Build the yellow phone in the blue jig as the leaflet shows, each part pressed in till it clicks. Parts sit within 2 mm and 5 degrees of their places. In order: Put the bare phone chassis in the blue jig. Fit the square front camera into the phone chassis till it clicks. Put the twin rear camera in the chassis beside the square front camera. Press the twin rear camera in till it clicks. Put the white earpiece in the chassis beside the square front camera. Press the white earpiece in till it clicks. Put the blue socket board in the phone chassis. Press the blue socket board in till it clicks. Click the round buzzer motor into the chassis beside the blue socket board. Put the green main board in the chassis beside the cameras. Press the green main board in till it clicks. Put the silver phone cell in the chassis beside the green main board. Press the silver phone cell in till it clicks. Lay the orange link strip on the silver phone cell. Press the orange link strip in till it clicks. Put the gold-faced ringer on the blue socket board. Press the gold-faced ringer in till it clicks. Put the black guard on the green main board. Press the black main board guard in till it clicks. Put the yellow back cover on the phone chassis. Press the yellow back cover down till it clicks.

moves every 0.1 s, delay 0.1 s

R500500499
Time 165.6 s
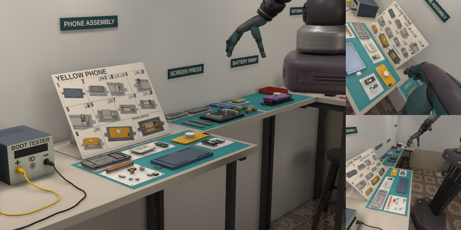C514 R564556679500600500404500529096t515488623i521606624m504606625r487607622l472604602e605438618

hold
Ri501500500r500489501l500498501
Ri502500500m501500500r500458494l502476507
Ri502500500m502500500r502437467l506446496
Rm502500500r503450448l507439468
Rr502477457l505462455
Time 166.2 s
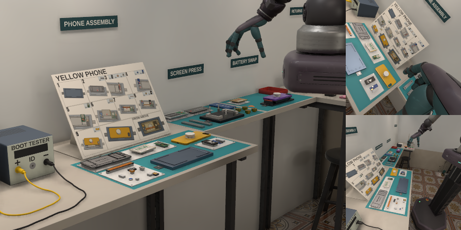C514 R564556679500600500404500529096t515488623i523605624m505606625r488562613l474577609e605438618

Rl501489465
Rl500500486
Rt500501500i501499500m500499500r500501495l500501494
R493503496500501500500t500505501i500492501m500495500
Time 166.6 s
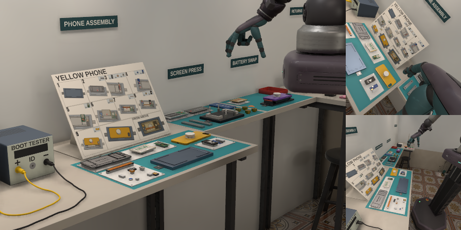C514 R564556679500600500404500529096t515488623i523606624m506606625r490539571l478538563e605438618

R482508491500502500500i500493501
R466516485500504500500t500506501m500495500
R454522480500506500500t500503501m500499500
R444527477501507501500t500514502i500493501m500494500r500500498l501500498
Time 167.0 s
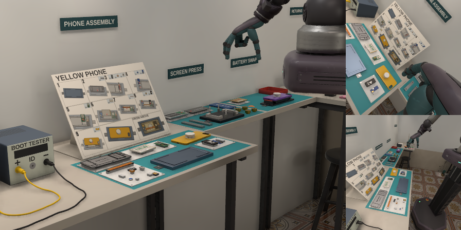C514 R560558677500600500405500531092t515493624i523598625m506601625r490540566l478539560e604439619

R441529475501507501500t500501500i500499500m500499500r500500499l501500499
R447527476501507500500t500512501i500495501m500494500r500500499l500500499
R457522480500506500500t500494499i500503500m501500500r500500501l500500501e508520532
R468517483t500495499e506518527
